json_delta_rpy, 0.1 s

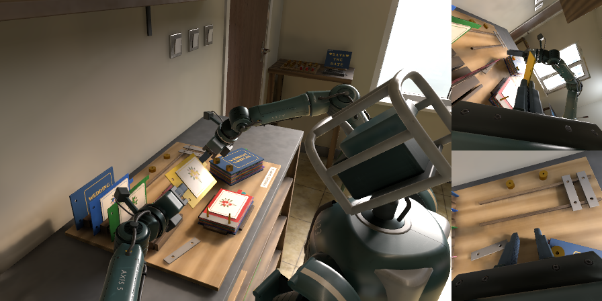R 609 -81 84, 55 22 -81, 37 -93 0, 30. L 439 154 162, 40 -91 -8, -60 -33 73, 1. Base. Camera -79 580 625, 59 -66 -47, -73 -68 4

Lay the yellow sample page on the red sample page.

{"right": {"position": {"x": 20.6, "y": -13.7, "z": -0.7}, "rotation": {"roll": 0.3, "pitch": -0.2, "yaw": 0.0}}, "left": {"position": {"x": -8.3, "y": -10.3, "z": -3.2}, "rotation": {"roll": -1.1, "pitch": 4.1, "yaw": 0.3}, "grip": 0.00}}
